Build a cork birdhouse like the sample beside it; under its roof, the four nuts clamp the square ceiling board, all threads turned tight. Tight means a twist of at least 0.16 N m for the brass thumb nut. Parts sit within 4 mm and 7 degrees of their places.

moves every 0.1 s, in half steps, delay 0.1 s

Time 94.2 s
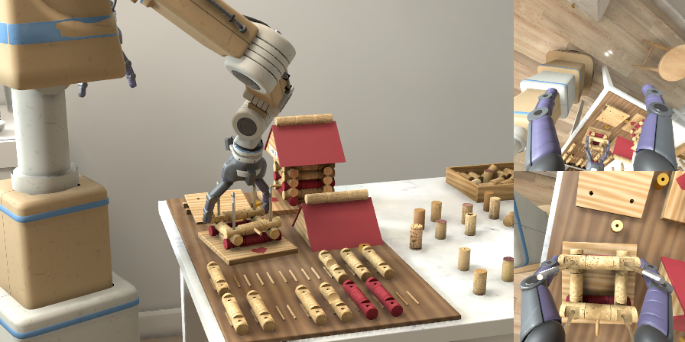C516 R488640672484593534591500541113t500435646i500565647e500548600 L410589753500600500569500573126t500575646i500426647e372492778

R501498496
R499498494e504494501
R495498496
hold
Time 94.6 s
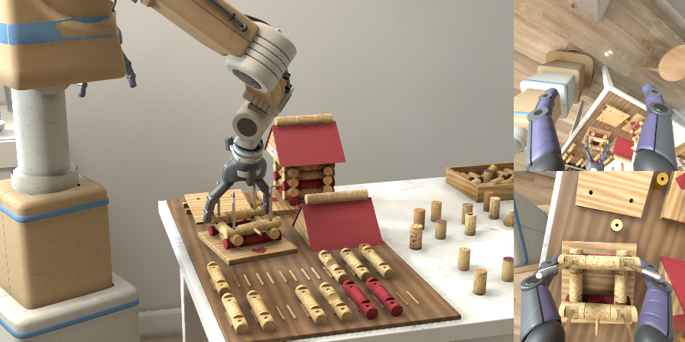C516 R488640672485593534591500540113t500435646i500565647e500547600 L410589753500600500569500573126t500575646i500426647e372492778

R496498499
R499498502
hold
R501498498
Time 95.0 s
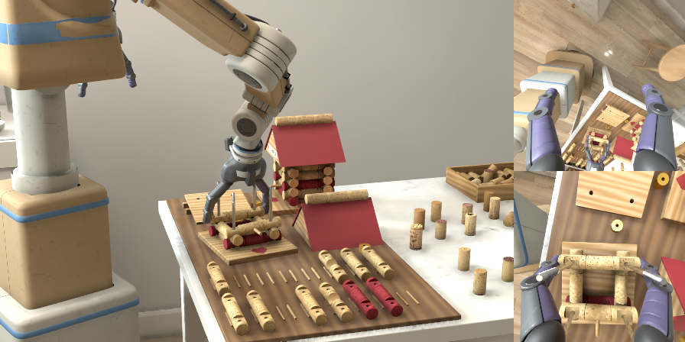C516 R488640672485593534591500541113t500435646i500565647e500547600 L410589753500600500569500573126t500575646i500426647e372492778

R501498496
R499498494
R497498498
R496498499
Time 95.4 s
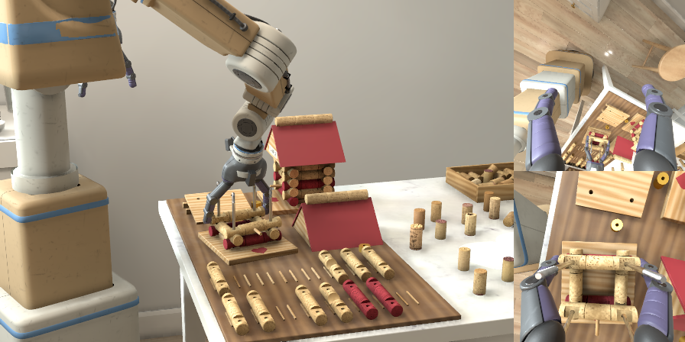C516 R488640672485593534591500541113t500435646i500565647e500547600 L410589753500600500569500573126t500575646i500426647e372492778

hold
R498500499
R498504499
R500506497
hold
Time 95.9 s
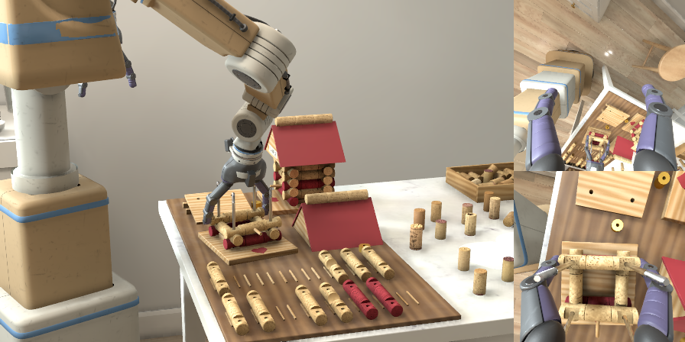C516 R488641672485593534591500541113t500435646i500565647e500548600 L410589753500600500569500573126t500575646i500426647e372492778

hold
Rt500529502i500457500
Rt500510502i500486503
Rt500499500i500501500
Rt500497500i500503500
Rt500495500i500504501
Ri500503501
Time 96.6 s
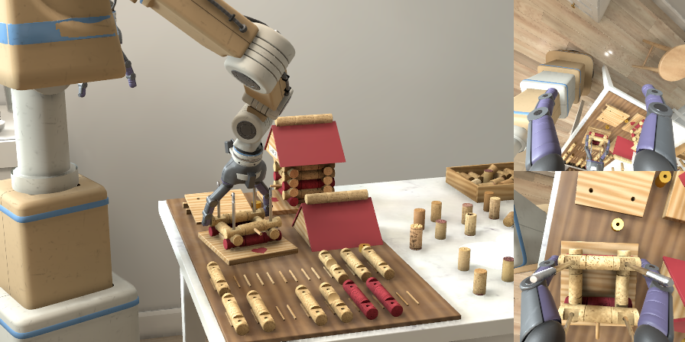C516 R488642672485593534591500541121t500431646i500569647e500548600 L410589753500600500569500573126t500575646i500426647e372492778

Rt500496500i500501500
Rt500498500
Ri500500499
hold
R498494499t500501500
R498472499
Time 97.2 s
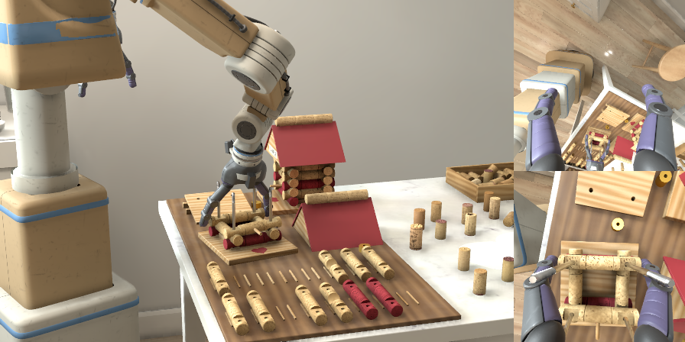C516 R488641672485593534591500541126t500428646i500570647e500548600 L410589753500600500569500573126t500575646i500426647e372492778

R500444500
R501414498
R500400497500498500500e530452490
R502414494500486500500
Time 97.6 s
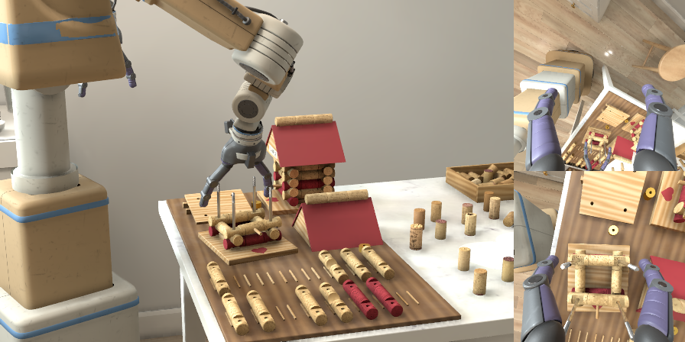C516 R488625672485593535591500541125t500429646i500571647e504541597 L410589753500600500569500573126t500575646i500426647e372492778

R504440491500474500500
R507460488499466502500
R512470484499462502500
R514478478499460502500
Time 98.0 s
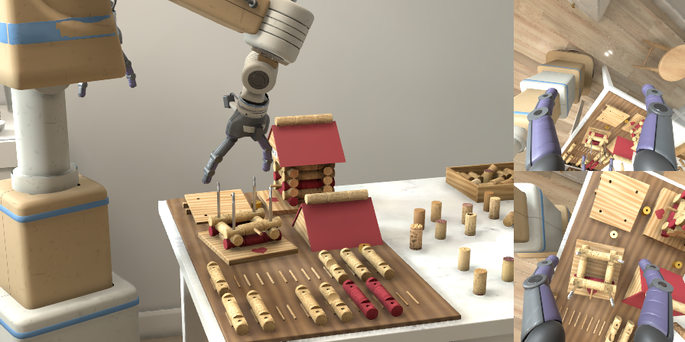C516 R490616669477593530580500560125t500429646i500571647e508534597 L410589753500600500569500573126t500575646i500426647e372492778

R514486475500460500500
R516492475500460500500
R516496475500462500500
R518500473500462500500
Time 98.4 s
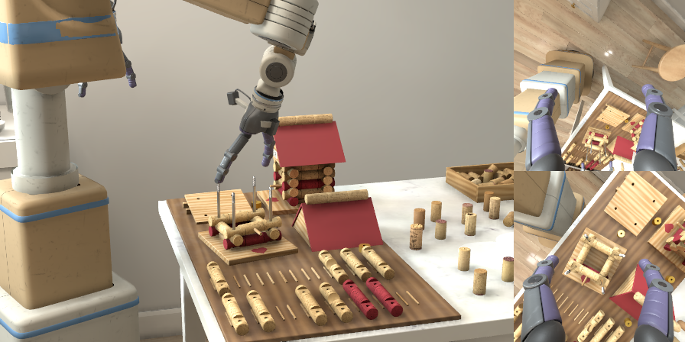C516 R493614664470593522559500581125t500429646i500571647e510530599 L410589753500600500569500573126t500575646i500426647e372492778

R518504473500462500500
R516506475500462500500
R514506475500460500500
R515506474498460499500
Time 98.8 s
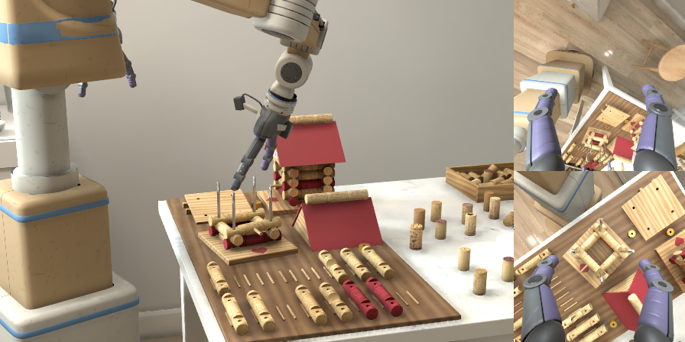C516 R497616659464592513533500594125t500429646i500571647e510528602 L410589753500600500569500573126t500575646i500426647e372492778

R514504475498462499500
R514504475500460500500
R515506476500460500500
R516506475498460499500
